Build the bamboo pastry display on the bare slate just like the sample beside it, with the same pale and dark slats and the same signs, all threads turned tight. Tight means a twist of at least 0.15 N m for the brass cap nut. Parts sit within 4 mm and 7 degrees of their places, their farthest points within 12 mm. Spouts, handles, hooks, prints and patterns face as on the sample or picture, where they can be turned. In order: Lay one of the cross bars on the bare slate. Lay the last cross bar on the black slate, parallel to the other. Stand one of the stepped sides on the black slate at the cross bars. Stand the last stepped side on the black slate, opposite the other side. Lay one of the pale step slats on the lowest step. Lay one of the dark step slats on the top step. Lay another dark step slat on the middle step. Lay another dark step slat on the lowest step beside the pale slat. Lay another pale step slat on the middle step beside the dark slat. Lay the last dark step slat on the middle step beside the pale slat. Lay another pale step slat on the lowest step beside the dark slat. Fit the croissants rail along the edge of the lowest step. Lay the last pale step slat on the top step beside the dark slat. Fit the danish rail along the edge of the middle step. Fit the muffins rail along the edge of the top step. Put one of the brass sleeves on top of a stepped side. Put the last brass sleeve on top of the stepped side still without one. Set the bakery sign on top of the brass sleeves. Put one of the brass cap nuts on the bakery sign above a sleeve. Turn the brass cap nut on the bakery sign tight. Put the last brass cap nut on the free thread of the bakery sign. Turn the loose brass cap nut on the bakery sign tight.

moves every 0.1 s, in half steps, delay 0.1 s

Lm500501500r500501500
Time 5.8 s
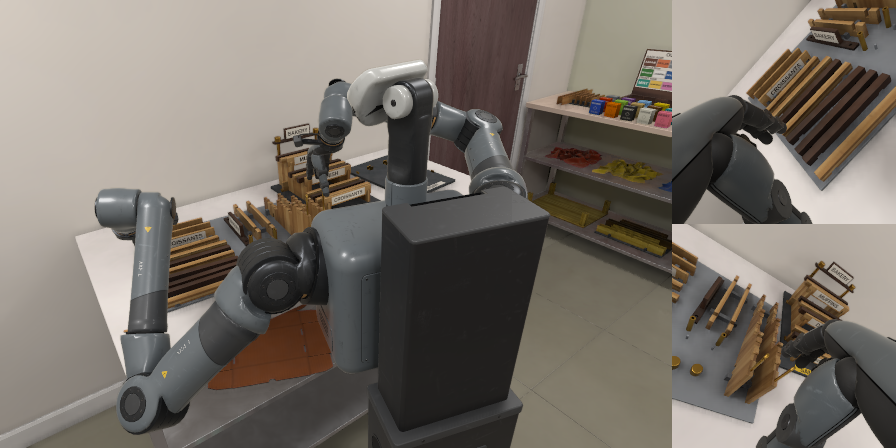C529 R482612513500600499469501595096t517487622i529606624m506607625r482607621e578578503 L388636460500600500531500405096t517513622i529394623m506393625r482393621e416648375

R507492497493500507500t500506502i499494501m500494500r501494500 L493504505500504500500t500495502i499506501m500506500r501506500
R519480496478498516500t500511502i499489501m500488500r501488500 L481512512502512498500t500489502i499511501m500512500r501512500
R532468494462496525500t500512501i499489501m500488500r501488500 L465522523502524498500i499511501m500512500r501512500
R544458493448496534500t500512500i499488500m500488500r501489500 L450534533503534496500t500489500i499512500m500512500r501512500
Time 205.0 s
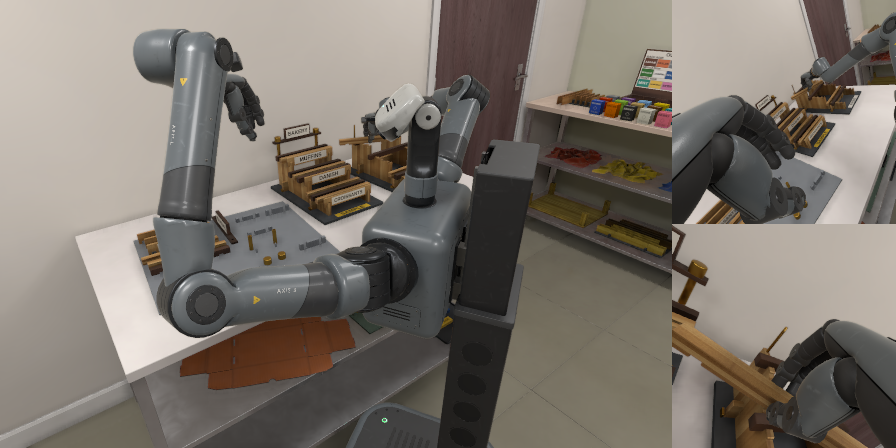C529 R526630663488594532482466592012t516533623i525561624m506561624r486561621e584568553 L455555454533591523497526403030t517476623i526430625m506430624r485430621e444594372

R595542575505448503500
R583544564504456503500
R569546551502464502500
R547542532502476502500
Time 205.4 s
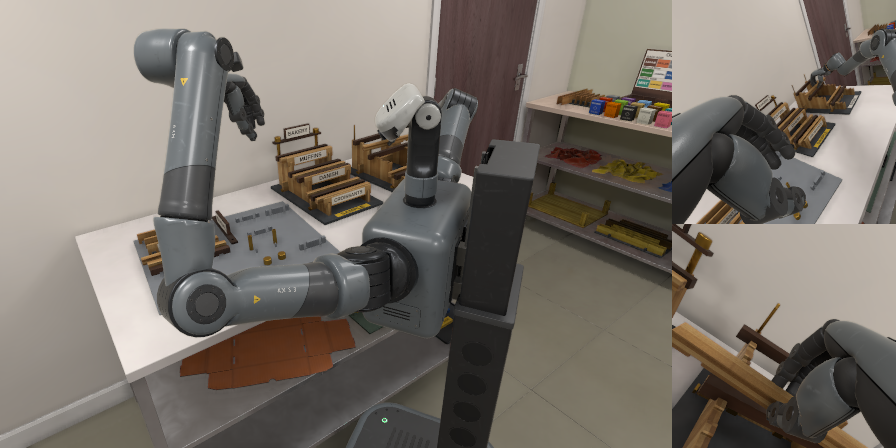C529 R547639680474593528447462576012t516533623i525561624m506561624r486561621e581581565 L455555454533591523497526403030t517476623i526430625m506430624r485430621e444594372

R527534518502488502500
R511516508
R502504502502500500500
hold
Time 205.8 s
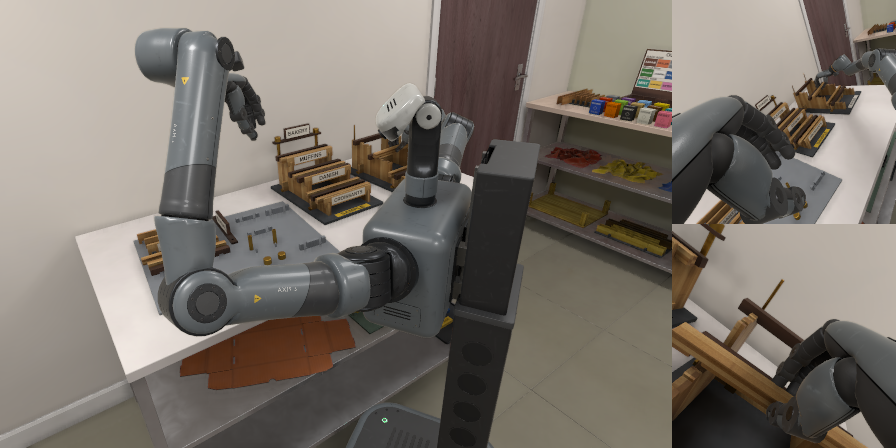C529 R554647685470592525439461569012t516533623i525561624m506561624r486561621e583598571 L455555454533592523497526403030t517476623i526430625m506430624r485430621e444594373

hold
hold
hold
R504502503502502500500
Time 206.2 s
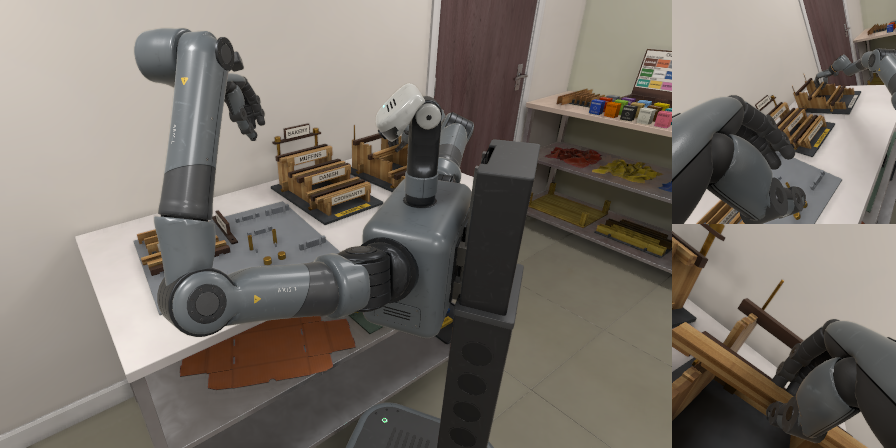C529 R554647685470592526439461569012t516533623i525561624m506561624r486561621e582597571 L455555454533592523497526403030t517476623i526430625m506430624r485430621e444593373

R505506507502504500500
R505512507500504502500
R503514505500504502500
R500516502t502520493m500495498r500499500
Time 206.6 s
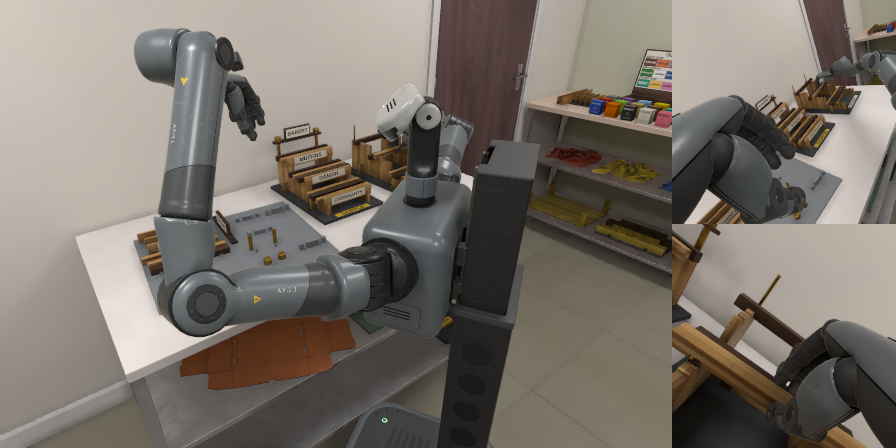C529 R554649686470591527441460570012t516533623i525561624m506561624r486561621e583599572 L455555454533591523497526403030t517476623i526430625m506430624r485430621e444593373

R500514500
R500508500
hold
R500500500
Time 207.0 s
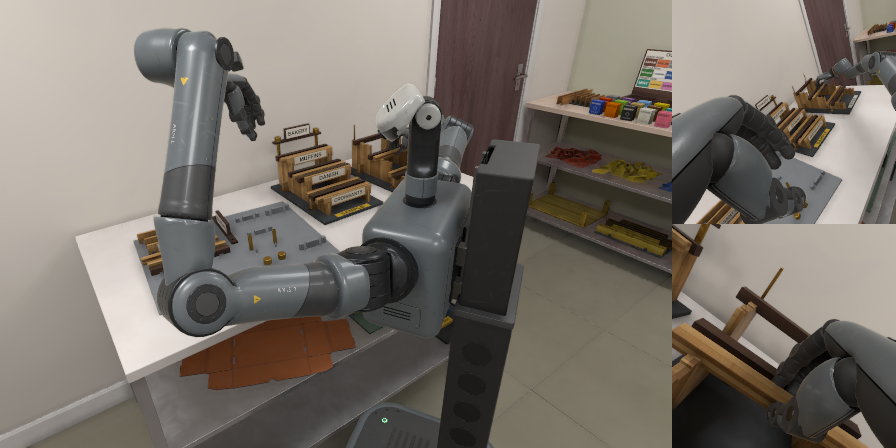C529 R554651686470591527441460570012t516533623i525561624m506561624r486561621e583600572 L455555454533591523497526403030t517476623i526430625m506430624r485430621e444593373

hold
Rt501515495i499491497m500496498
Rt500505498i500497499m500499499r500499500
Rt500499500i500501500m500501500r500501500
Rt500499500i500501500m500501500r500502500
Rt500499500i500502500m500502500r500502500
R502492498
R503482496r500501500
R503476495
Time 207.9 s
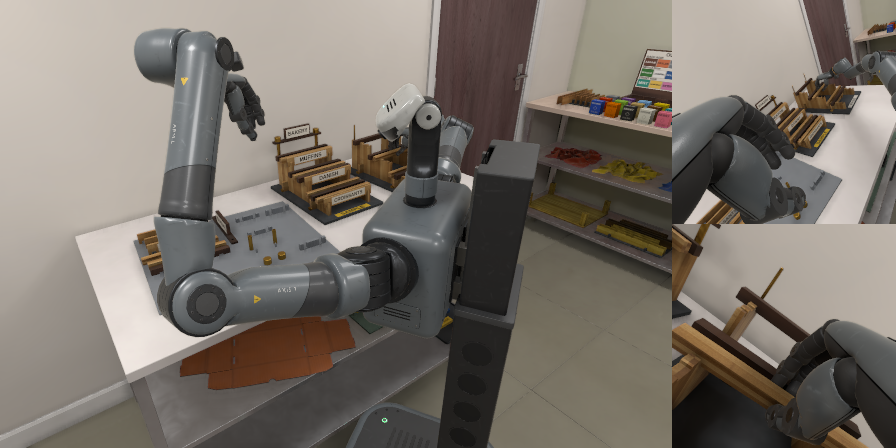C529 R555651686470591527441460570017t516530623i525563625m506563624r486563621e583600572 L455555454533591523497526403030t517476623i526430625m506430624r485430621e444593373

R503480495r500501500
R501488496t500499500
Ri500501500
hold
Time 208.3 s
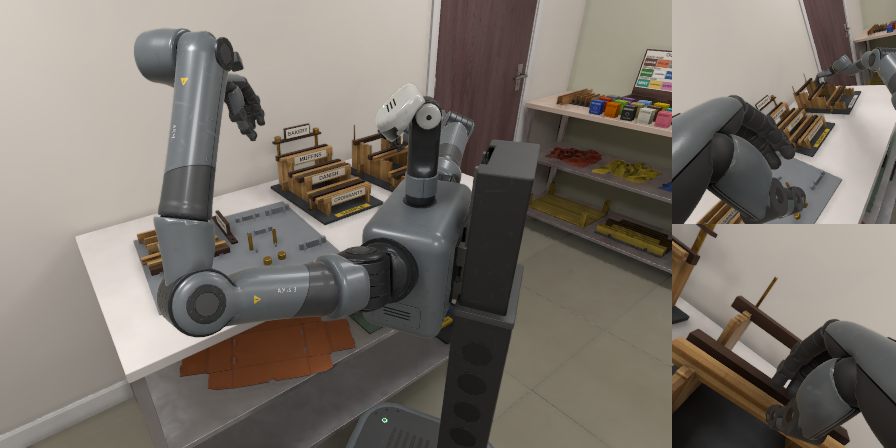C529 R555647685470591527441460570017t516530623i525563625m506563624r486564621e583596571 L455555454533591523497526403030t517476623i526430625m506430624r485430621e444593373

hold
R495476495
R483452484
R455442460500500498500m500501500
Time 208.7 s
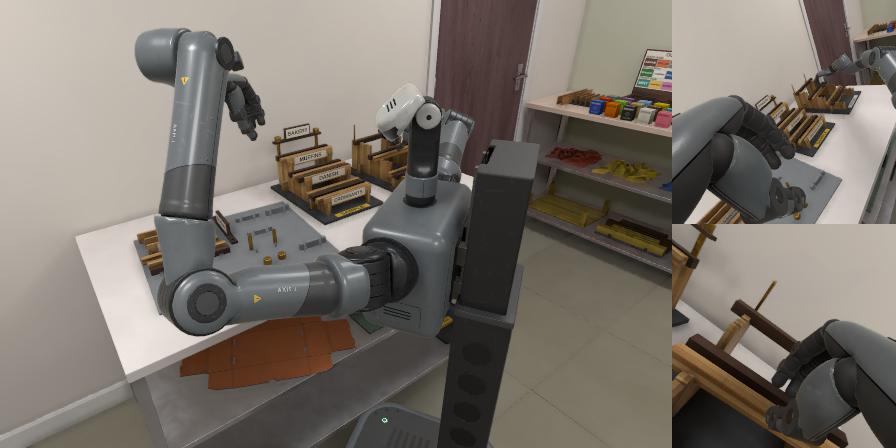C529 R554644685470591527442460570018t516529623i525564625m506563624r486564621e582595570 L455555454533592523497526403030t517476623i526430625m506430624r485430621e444593373

R430450435
R413466417498502498500m500501501e500404439
R406486409e510428439
R401500406498502500500
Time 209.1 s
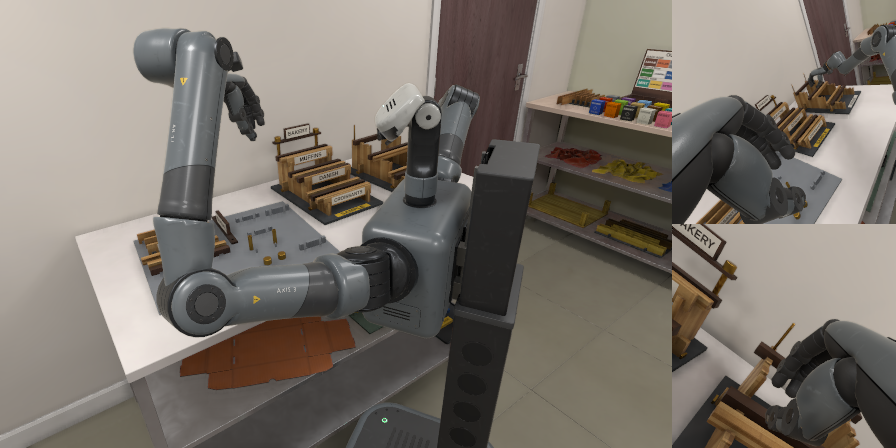C529 R539635671471592527442461571018t516529623i525564625m506565624r486564621e581575561 L455555454533591523497526403030t517476623i526430625m506430624r485430621e444593373

R406508411498504500500
R425506429
R451504451
R464504464498500498500
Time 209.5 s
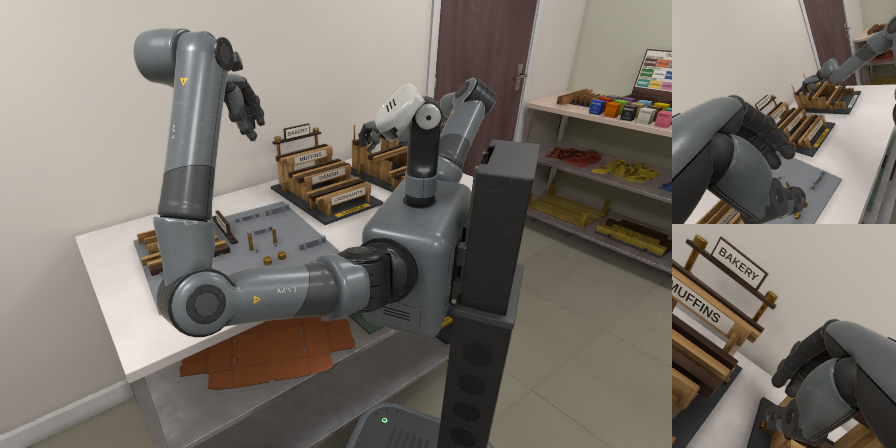C529 R522636654472592527443462573019t516529623i525564625m506565625r486564621e588569551 L455555454533591523497526403030t517476623i526430625m506430624r485430621e444593373

R466506467
R464506466
R449506451498502500500
R425508427498504500500
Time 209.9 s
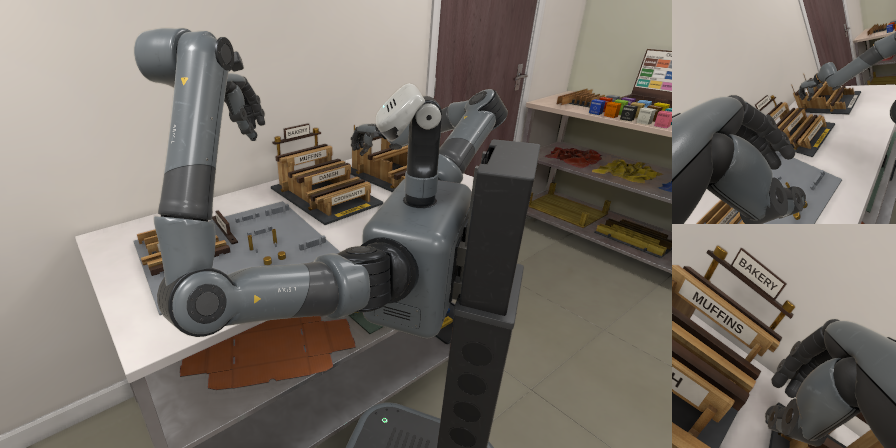C529 R514637646474593526443463574019t516529623i525564625m506565625r486564621e597577550 L455555454533591523497526403030t517476623i526430625m506430624r485430621e444593373

R406508411
R402508409498502500500
R402510409498502500500
R402510409498504500500
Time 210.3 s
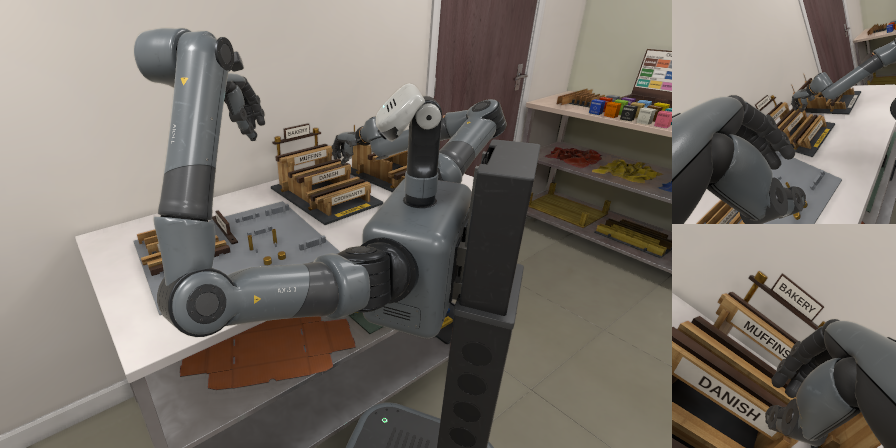C529 R494639628475593525445465575019t516529623i525564625m506565625r486564621e599585554 L455555454533591523497526403030t517476623i526430625m506430624r485430621e444593373

R402510409
R403508407498502498500
R403508407496502497500
R402510409496504499500
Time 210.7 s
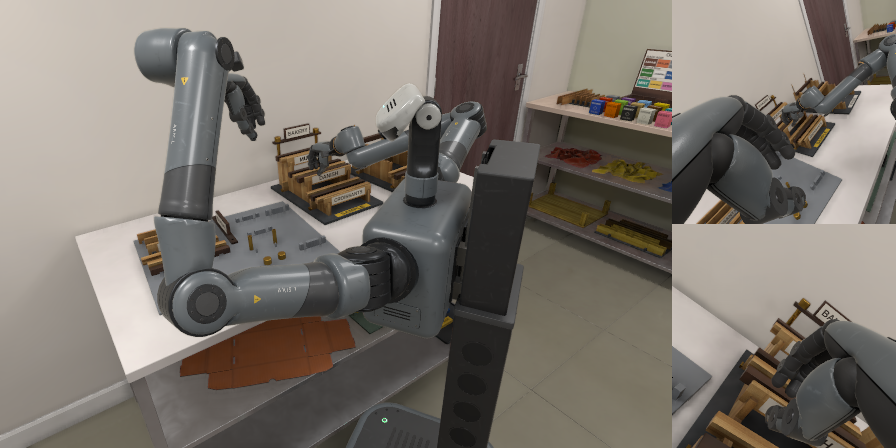C529 R473641608477594525446466577019t516529623i525564625m506565625r486564621e589588564 L455555454533592523497526403030t517476623i526430625m506430624r485430621e444593373

R402510409
R404510409498502500500
R404510409496504499500
R404510409e372536527
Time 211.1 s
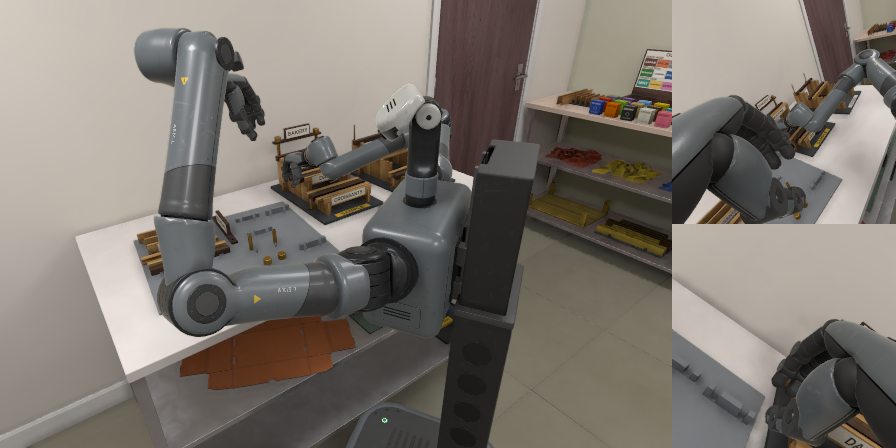C529 R453643588478595524447468579019t516529623i525564625m506565625r486564621e569595576 L455555454533592523497526403030t517476623i526430625m506430624r485430621e444593373

R403510407498502498500e363530511
R401508406498502498500e360528496
R403510407496504499500e367526483
R405512407e370524467
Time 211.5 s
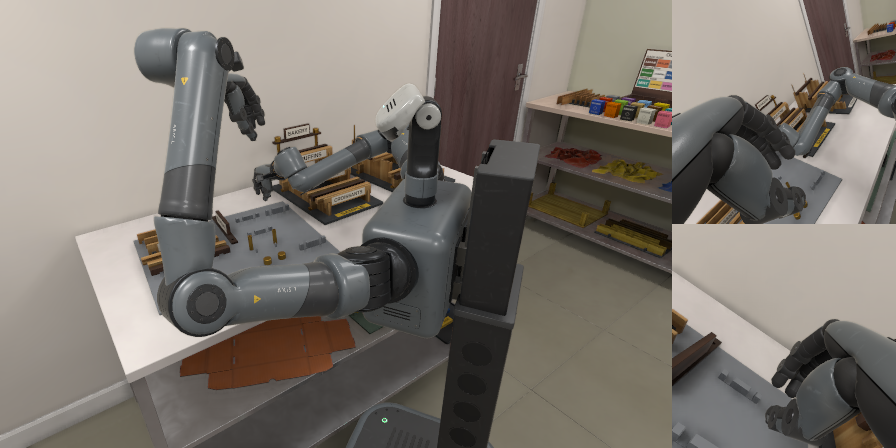C529 R431645568480595523449470580019t516529623i525564625m506565625r486564621e540602579 L455555454533592523497526403030t517476623i526430625m506430624r485430621e444593373

R405510407498502500500e375520454
R405510407498502500500e378516438
R403512405498502500500e386512428
R403514405496502499500
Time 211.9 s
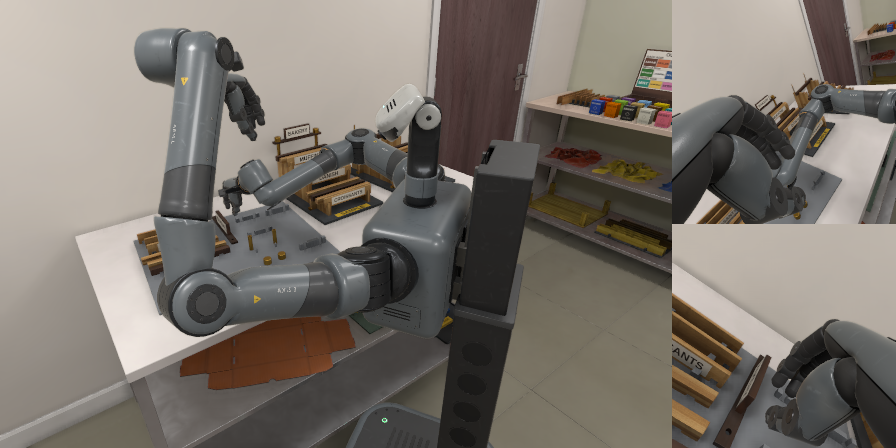C529 R411647548482596522451471582019t516529623i525564625m506565625r486564621e512606569 L455555454533592523497526403030t517476623i526430625m506430624r485430621e444594373

R408520412496502499500
R413530417498502500500
R429544430
R444558446500500500500e452524425
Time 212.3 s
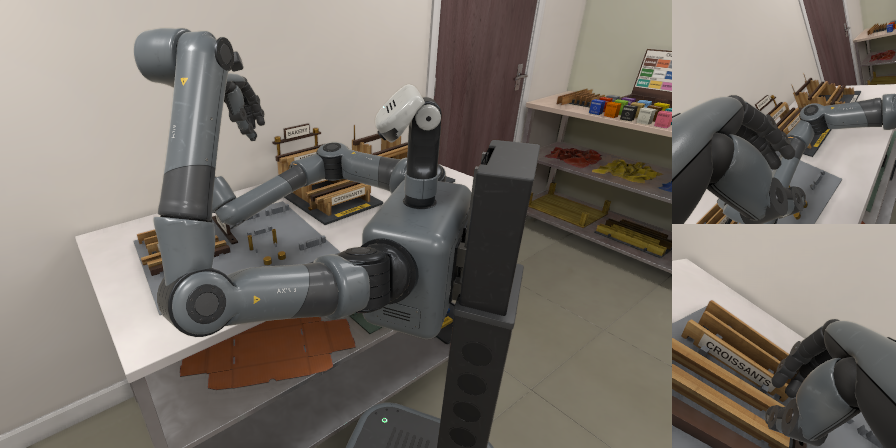C529 R391652530484596521452473584019t516529623i525564625m506565625r486564621e491610550 L455555454533592523497526403030t517476623i526430625m506430624r485430621e444594373

R464560466498500502500
R483550484498500502500
R495536497
R498516500
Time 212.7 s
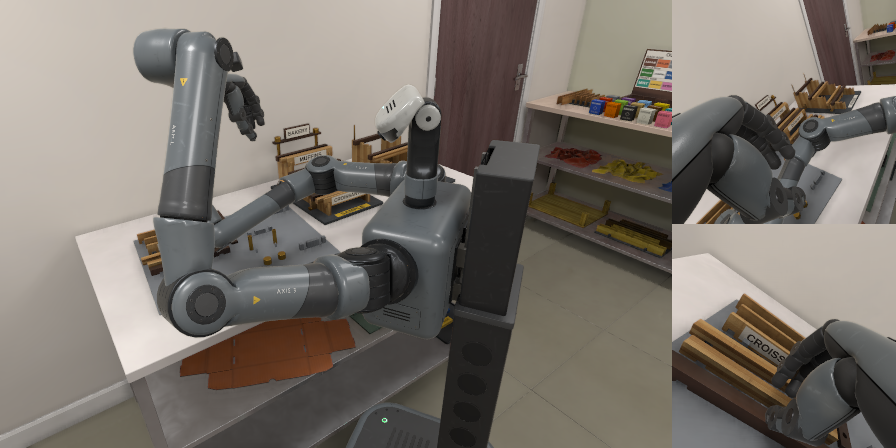C529 R385664523484596521452474584019t516529623i525564625m506565625r486564621e484616538 L455555454533591523497526403030t517476623i526430625m506430624r485430621e444594373

hold
hold
R502512502
R501526504502502500500
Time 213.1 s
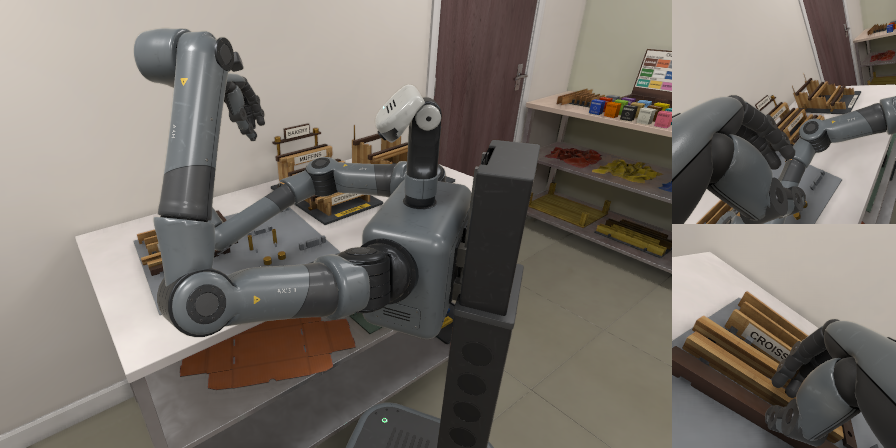C529 R384665523483596521452474584019t516529623i525564625m506565625r486564621e484617537 L455555454533591523497526403030t517476623i526430625m506430624r485430621e444594373

R501532504
R500530502
R501522496
R503514495
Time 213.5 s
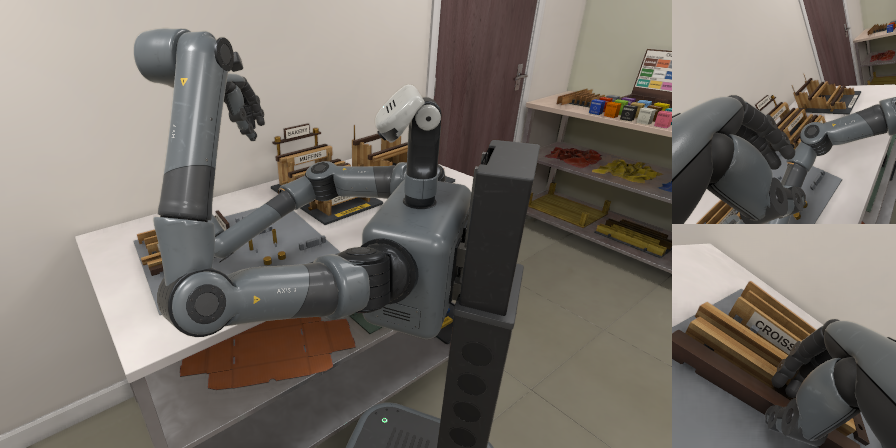C529 R385671524484596522453473584019t516529623i525564625m506565625r486564621e484620536 L455555454533591523497526403030t517476623i526430625m506430624r485430621e444594373

R503506496
hold
Rt501500501
Rt501503501i500495500m500494500r500495500
Rt501504501
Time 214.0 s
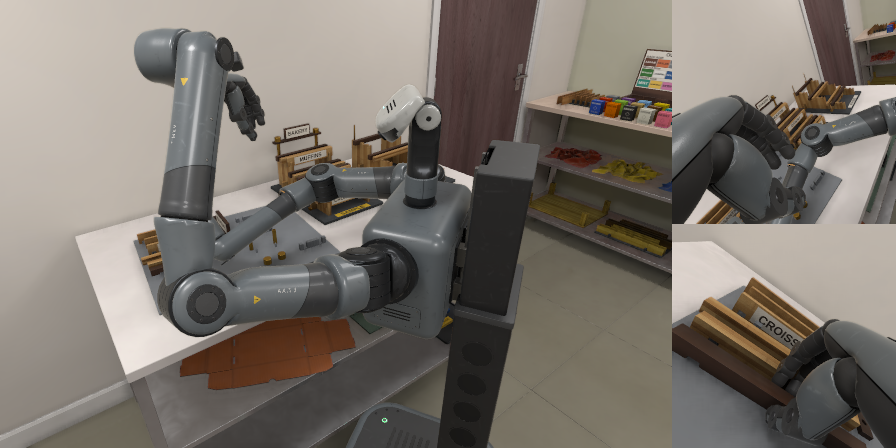C529 R385673523483596522453473584018t516530623i525564625m506565625r486564621e484621536 L455555454533591523497526403030t517476623i526430625m506430624r485430621e444594373

Rt500505500m500494500r500495500
Rt501505498i500498499m500499499r500499499
Rt501514496i500495498m500497498r500497499
Rt502521492i499491496m500495497
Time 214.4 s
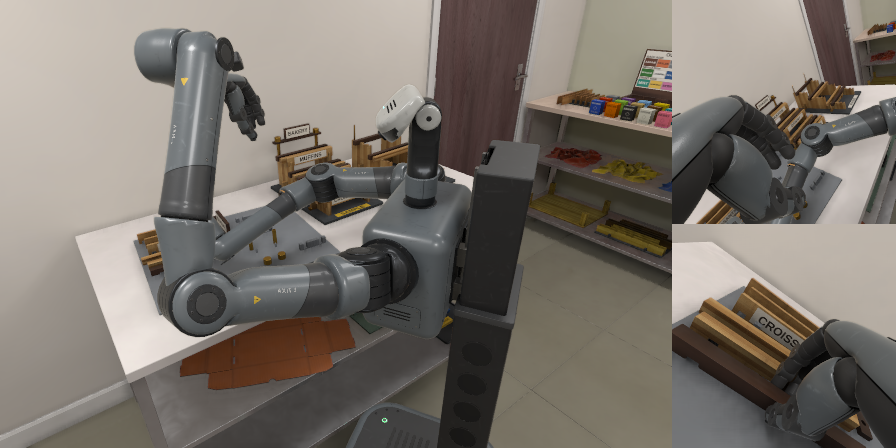C529 R385672523483596522453473584014t517531624i525561625m506561625r486561621e484621536 L455555454533591523497526403030t517476623i526430625m506430624r485430621e444594373

Rt502522492i499489496m500494497
hold
Rr500496499
Rm500494498
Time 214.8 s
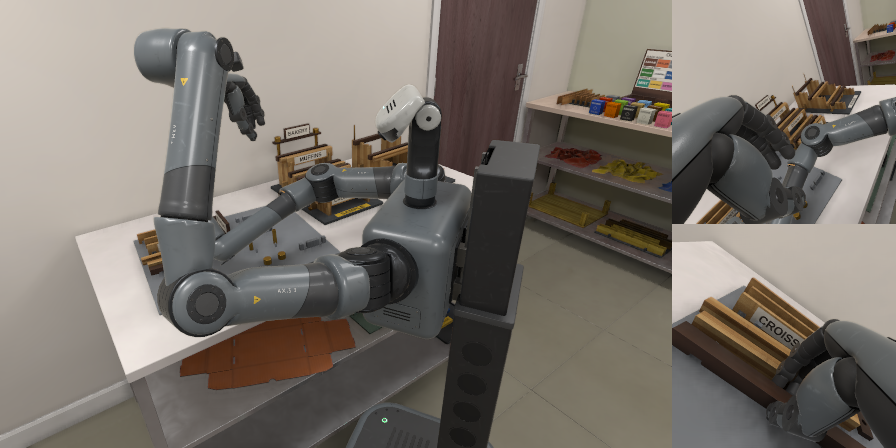C529 R385673523484596522453473584012t517533623i525561624m506561624r486561621e484621536 L455555454533591523497526403030t517476623i526430625m506430624r485430621e444594373

hold
R500490500
R500470500
R509444508e508466520
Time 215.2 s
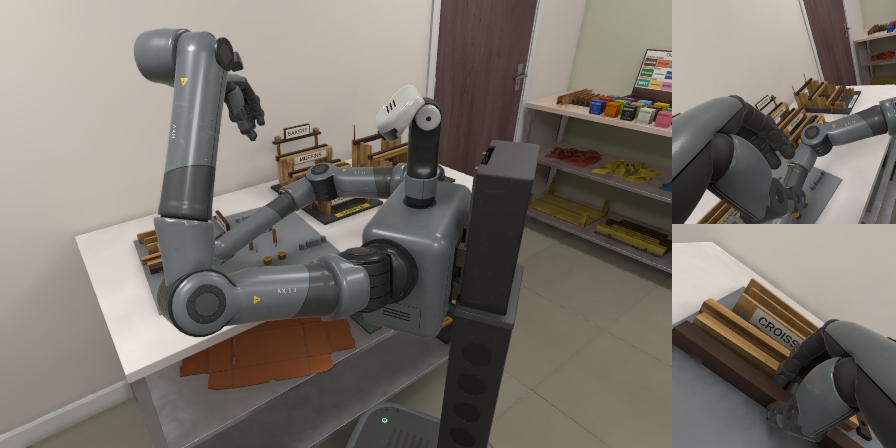C529 R385671523484596522453473584012t517533623i525561624m506561625r486560621e484621536 L455555454533591523497526403030t517476623i526430625m506430624r485430621e444594373

R526420522500498500500
R548412545
R570422565502498502500
R586440579502498502500e578464600
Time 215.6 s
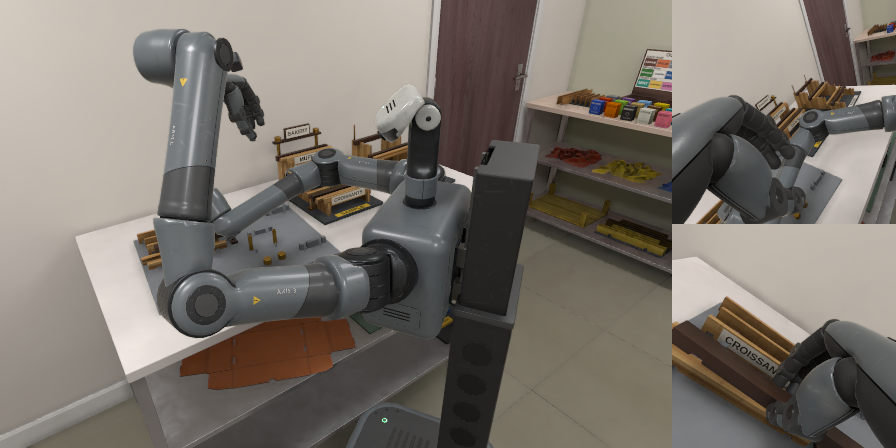C529 R392655529483596522452473583012t517533623i525561624m506560625r486560621e488613545 L455555454533591523497526403030t517476623i526430625m506430624r485430621e444594373

R595454585502496500500e591466596
R596464587502496500500e600478588
R596470587502498500500e605480575
R596472587502498500500e613478564
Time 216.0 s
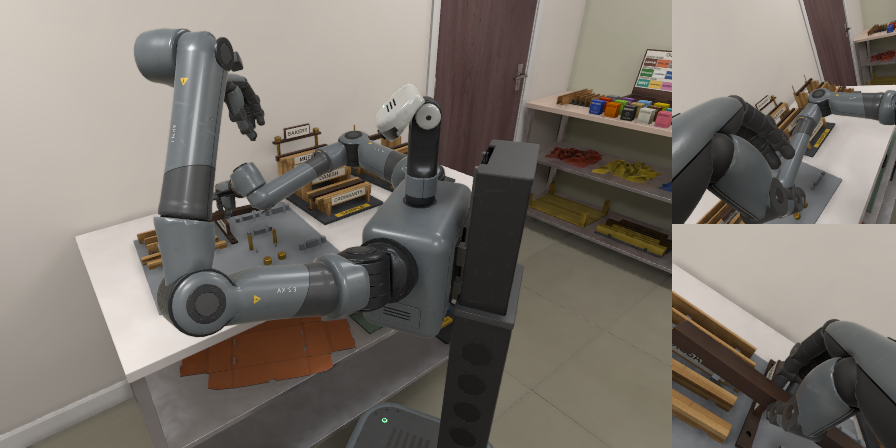C529 R412646547480595522450471582012t517533623i525561624m506560625r486560621e507607566 L455555454533591523497526403030t517476623i526430625m506430624r485430621e444594373

R596470587502496498500e624476554
R600472590502496498500e630476541
R598470588502498500500e637472528
R596472587502498500500e636470512
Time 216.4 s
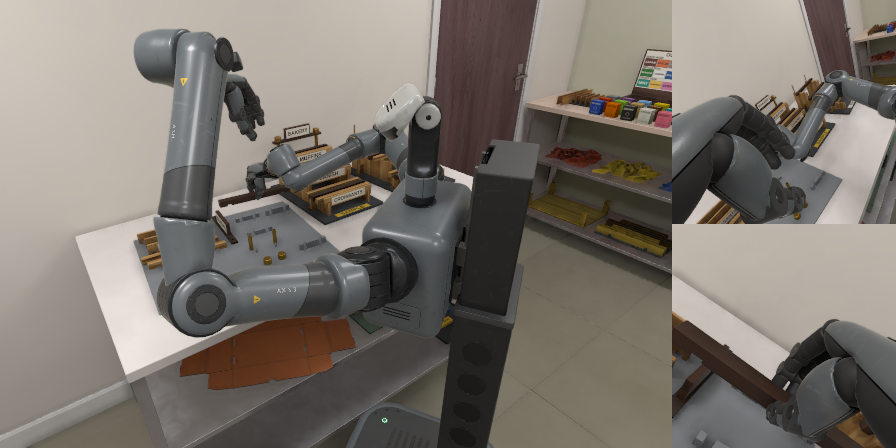C529 R433640566480595523448470580012t517533623i525561624m506560625r486560621e534602577 L455555454533591523497526403030t517476623i526430625m506430624r485430621e444594372

R596472587504496501500e638464494
R596472587
R597470585502498500500
R597470585502496498500
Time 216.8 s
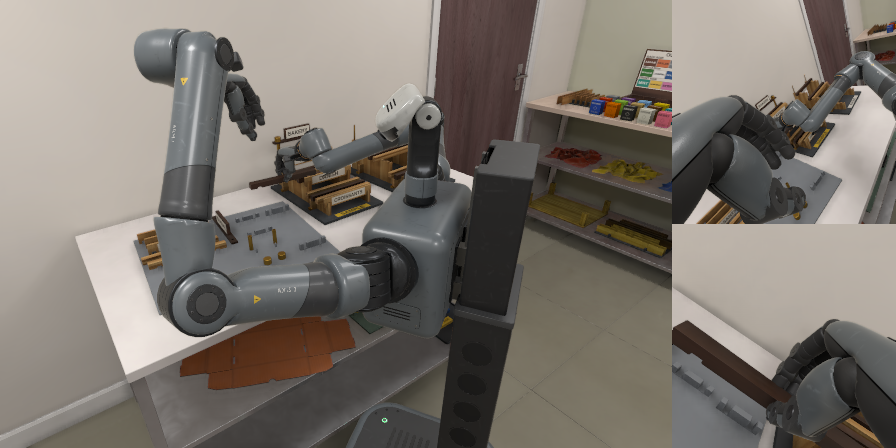C529 R454634585478595524447468579012t517533623i525561624m506560625r486560621e563595577 L455555454533591523497526403030t517476623i526430625m506430624r485430621e444594373

R596470587502496498500
R598470588502498500500
R598470588502498500500
R598470588504498501500
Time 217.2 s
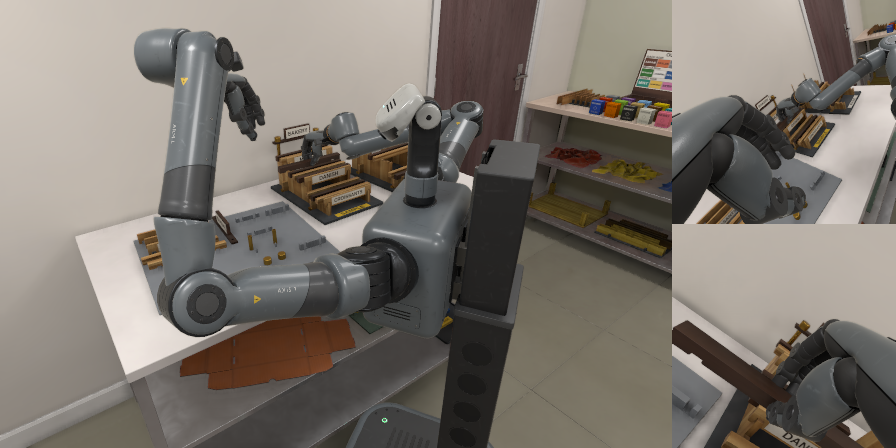C529 R474628603477594524445467577012t517533623i525561624m506560625r486560621e588588564 L455555454533591523497526403030t517476623i526430625m506430624r485430621e444594373

R596470587504498501500e559494443
R596472589502498500500
R596472587502496500500
R596472587
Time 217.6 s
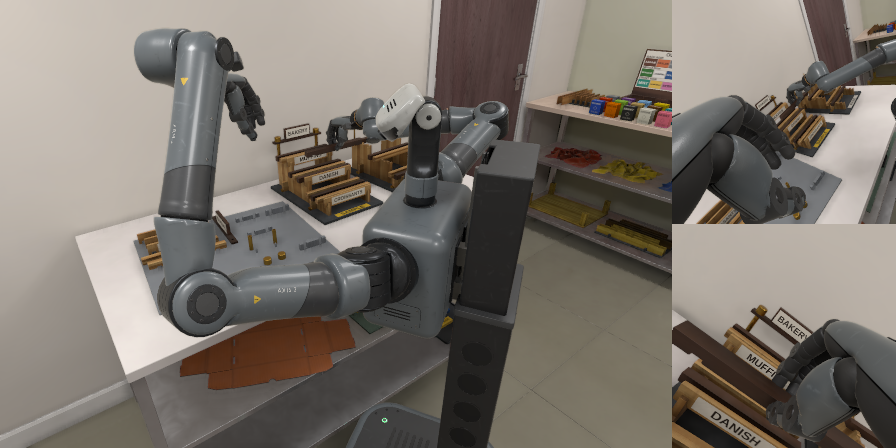C529 R495622622475594525443465575012t517533623i525561624m506560625r486560621e601585552 L455555454533591523497526403030t517476623i526430625m506430624r485430621e444594373

R598470588502498500500e519502477
R598468588502498500500e514512491
R598470588502498500500e508518502
R598472588502498500500
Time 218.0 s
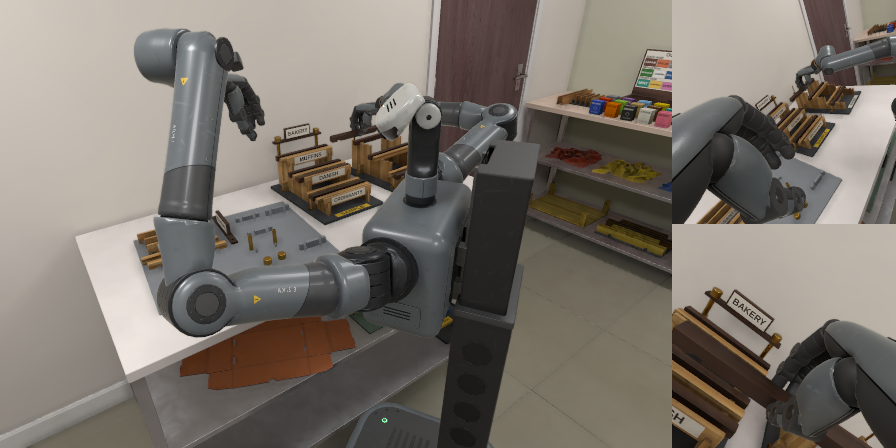C529 R516615641473593525442464573012t517533623i525561624m506560625r486560621e606586546 L455555454533591523497526403030t517476623i526430625m506430624r485430621e444593372

R598472588502498500500
R598474588502498500500
R598482588502498500500
R595502583502498500500
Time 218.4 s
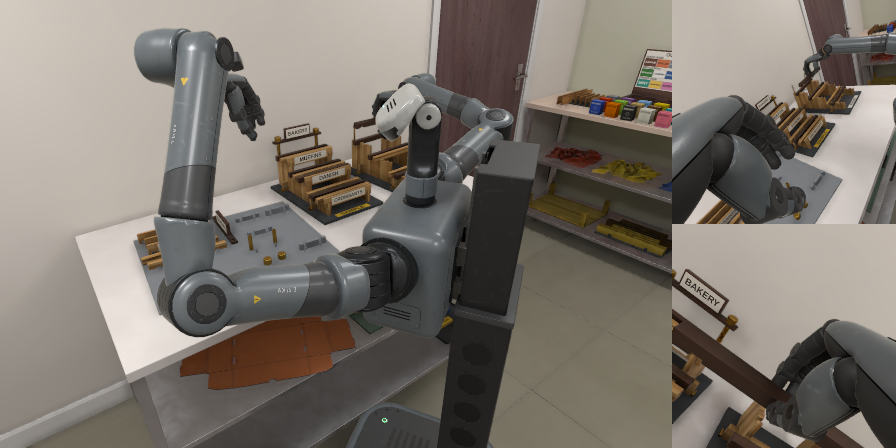C529 R537610659471593525441463571012t517533623i525561624m506560625r486560621e604590551 L455555454533591523497526403030t517476623i526430625m506430624r485430621e444593372

R588532577502498500500
R573556564502498498500
R552570545
R535580530
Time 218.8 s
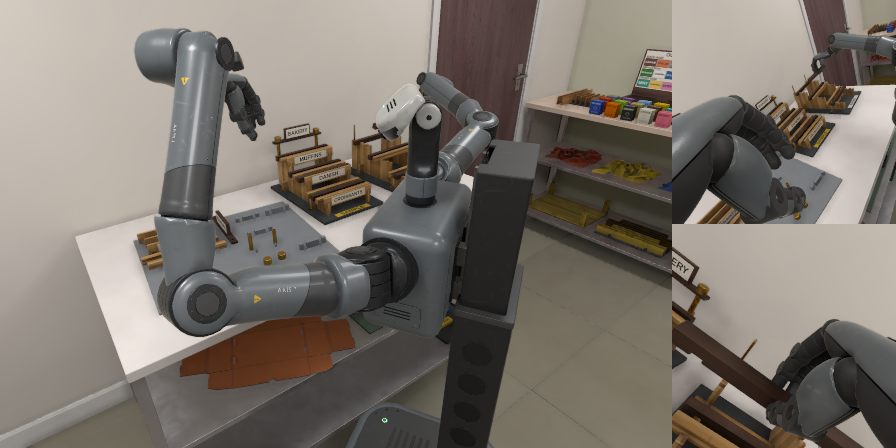C529 R553618674470592525439461569012t517533623i525561624m506560625r486560621e598594559 L455555454533591523497526403030t517476623i526430625m506430624r485430621e444594372

R525586519
R518586514
R511586508
R505576505
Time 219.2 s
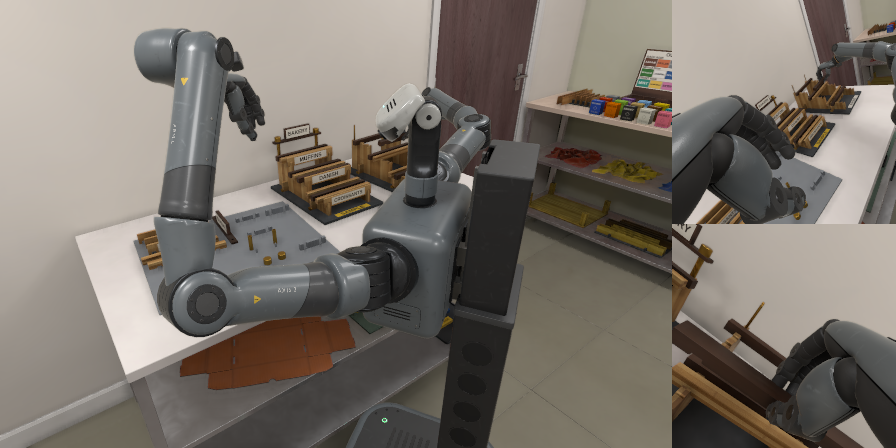C529 R558636678470592526439461569012t517533623i525561624m506560625r486560621e594596563 L455555454533591523497526403030t517476623i526430625m506430624r485430621e444593372

R504558503
R502534500
R500514498r500496498
hold
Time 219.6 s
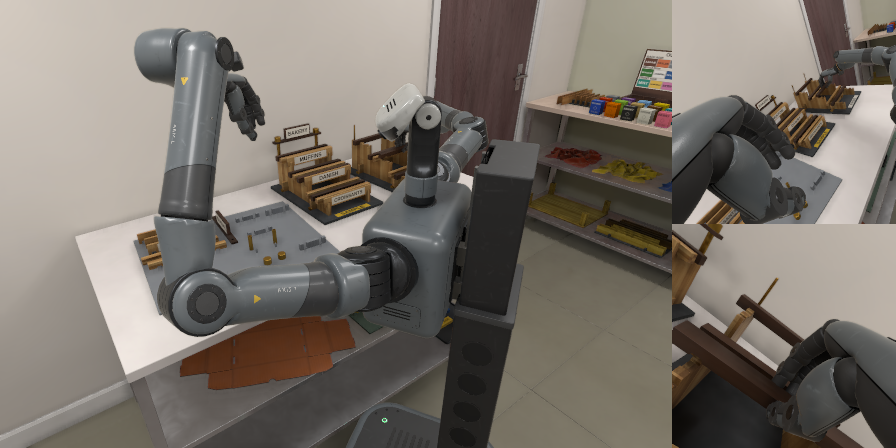C529 R559647679470592526439461569012t517533623i525561624m506560625r486560621e593599565 L455555454533591523497526403030t517476623i526430625m506430624r485430621e444593373

hold
hold
R500510500500496502500e495510505
R500520502500494502500e491520506
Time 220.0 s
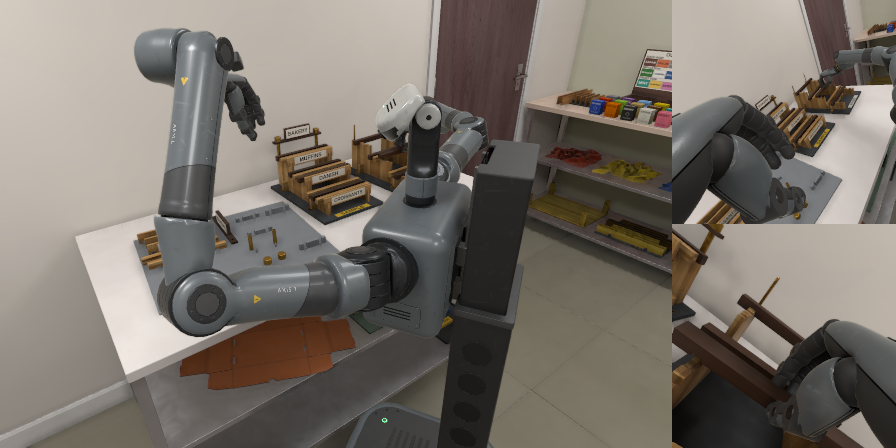C529 R558647679470592526439461569012t517533623i525561624m506560624r486559621e593599565 L455555454533591523497526403030t517476623i526430625m506430624r485430621e444593373

R498522502
R500522500500498500500
hold
R500504500
